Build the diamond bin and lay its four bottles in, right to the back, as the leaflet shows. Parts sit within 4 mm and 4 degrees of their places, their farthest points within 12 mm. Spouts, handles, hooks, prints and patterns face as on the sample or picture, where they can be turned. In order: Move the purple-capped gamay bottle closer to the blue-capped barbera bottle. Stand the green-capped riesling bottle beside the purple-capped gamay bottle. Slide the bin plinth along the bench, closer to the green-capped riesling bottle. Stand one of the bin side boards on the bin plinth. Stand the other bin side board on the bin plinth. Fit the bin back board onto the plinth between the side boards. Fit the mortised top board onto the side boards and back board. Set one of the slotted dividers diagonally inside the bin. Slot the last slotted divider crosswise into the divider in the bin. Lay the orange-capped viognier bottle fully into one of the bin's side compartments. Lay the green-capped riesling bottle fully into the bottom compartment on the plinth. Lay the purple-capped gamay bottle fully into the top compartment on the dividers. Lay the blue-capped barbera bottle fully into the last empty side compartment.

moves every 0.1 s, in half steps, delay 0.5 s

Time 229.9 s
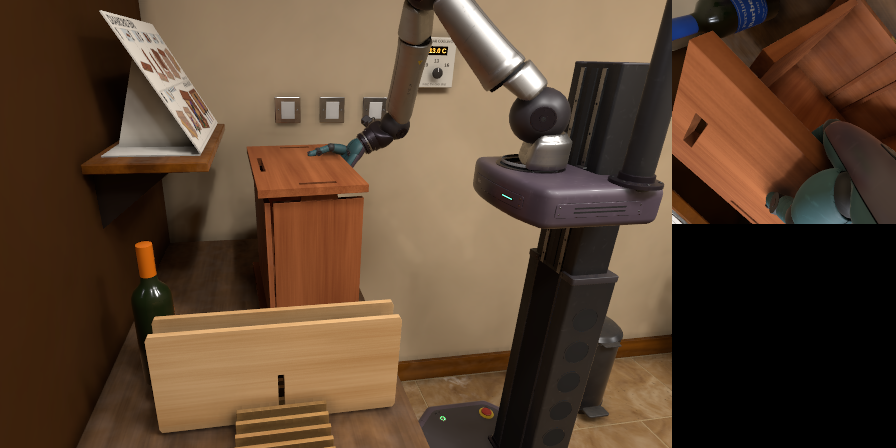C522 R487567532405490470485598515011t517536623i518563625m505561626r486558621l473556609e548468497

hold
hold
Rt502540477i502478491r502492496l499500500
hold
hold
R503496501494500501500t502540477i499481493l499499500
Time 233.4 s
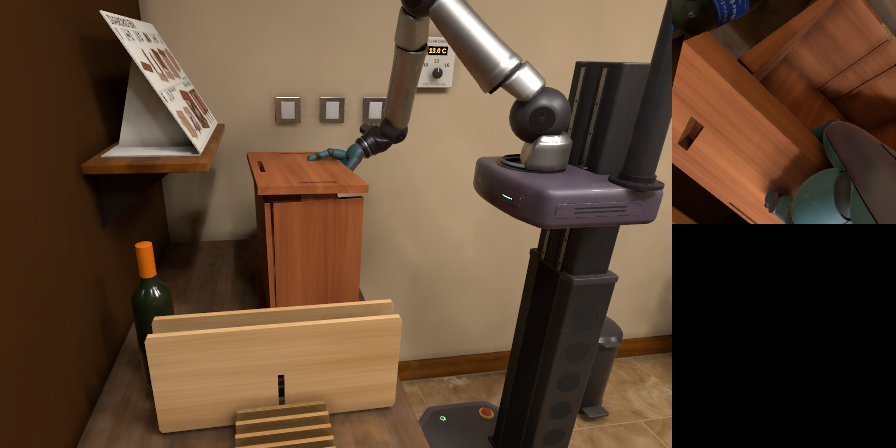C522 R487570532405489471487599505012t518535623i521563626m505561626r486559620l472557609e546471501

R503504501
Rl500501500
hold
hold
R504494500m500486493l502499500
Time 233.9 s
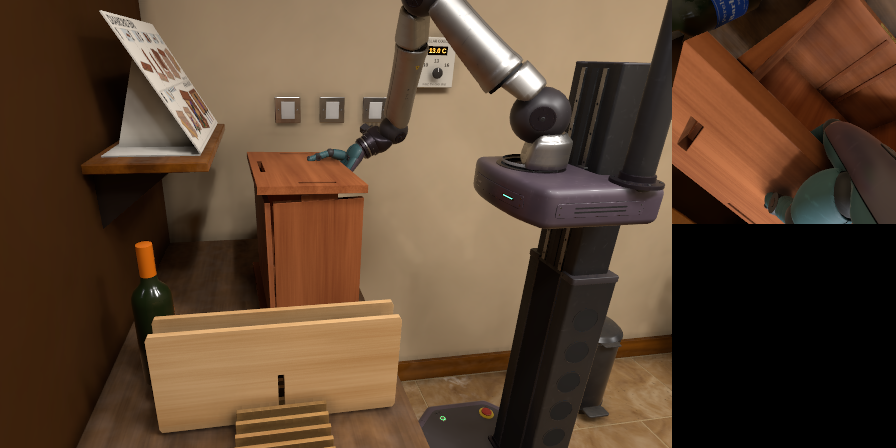C522 R487570532405489471487599505012t518535624i521562626m505561626r486559620l471556609e546471501

R504484500499498498500
R504476498501498497500
R504472498503498496500t506540476l499498499
R504474498i499478492m500483493r501494498
hold
Rt504538477i499476490m499483492l499500500
hold
Rt503537478i499475491l502500500
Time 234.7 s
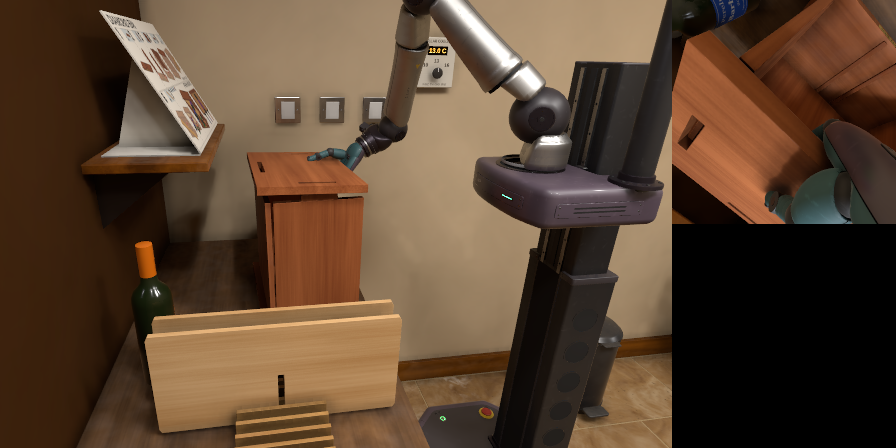C522 R487570532405490470488599506012t518537623i521564626m505562626r486560620l472558610e547470500

hold
R504494498502500504500
R503492496505500506500
R502492495512498510500t502537478i498476491m502482492l500499500
R503488494513498511500
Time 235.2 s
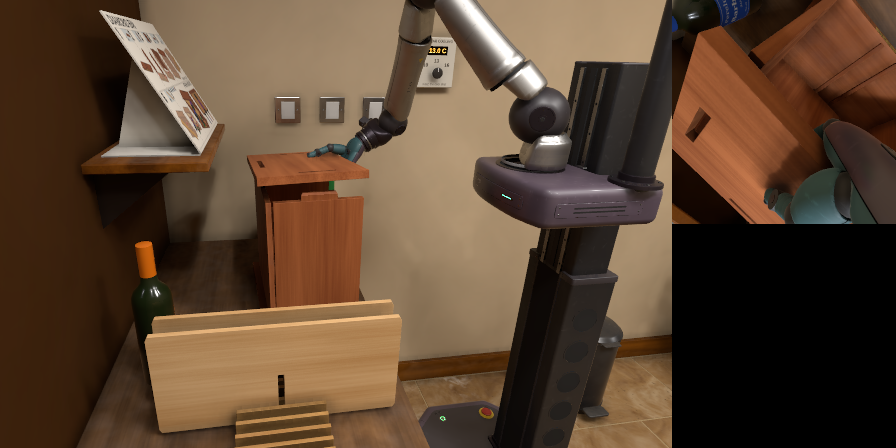C522 R487567532405493470490599507011t520538623i521565626m503562626r486559620l470556609e549467498

R503488494512498510500
R502488495506500508500i497474490
hold
hold
Rt498535479i496473490
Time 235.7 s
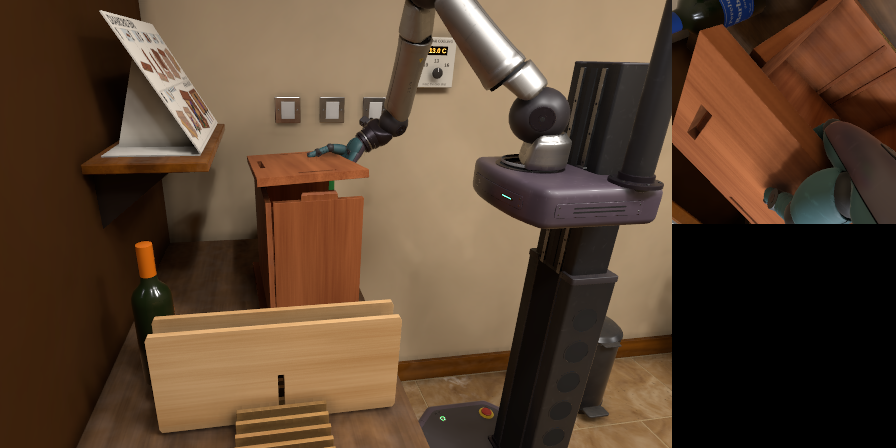C522 R487567531405492470489599510011t521538623i523566627m503562626r486558620l473556609e549467498

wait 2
R502494499503498505500
R502496499506498508500
R502496499511498512500t497535479i498472490
R503498496512498514500
R503496496513496516500
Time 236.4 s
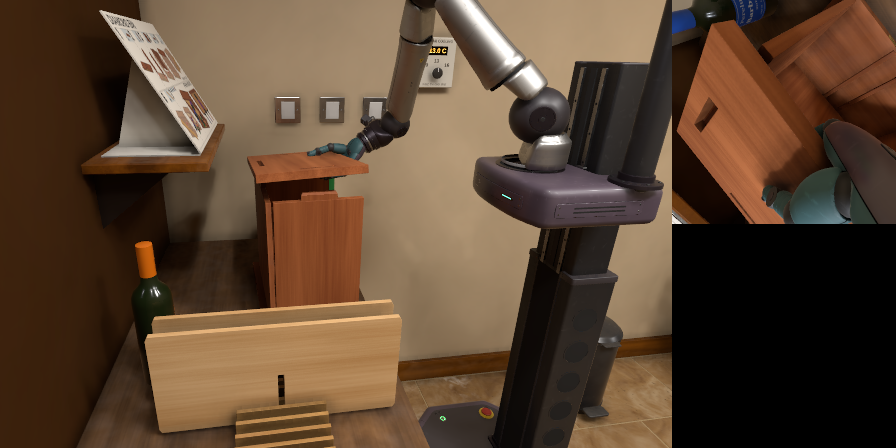C522 R487566531405491469485598515011t523539623i522567626m504562626r487556619l473555609e549467497

R501492497512496514500
hold
R501492497t495535479i496471489
Ri495475491
hold
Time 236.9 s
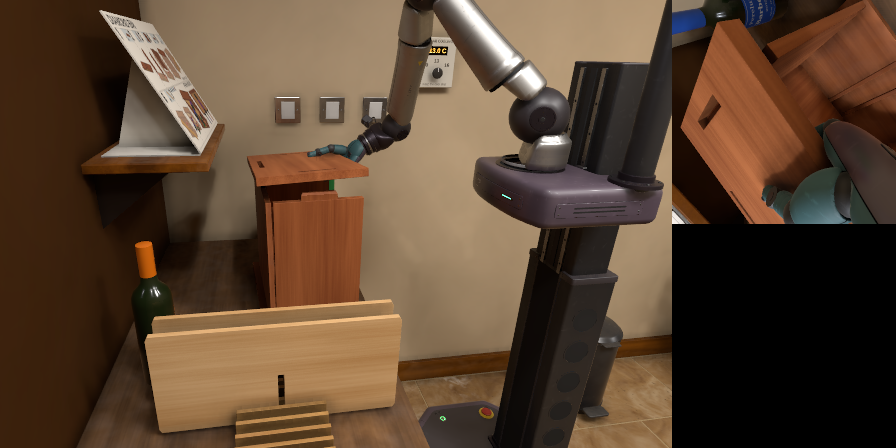C522 R487567530406489467482596520011t523539623i524568627m504562626r487556619l473555609e548468497

hold
Ri497474490
R504498498498500501500
R504498498496500500500
R505500497495500498500
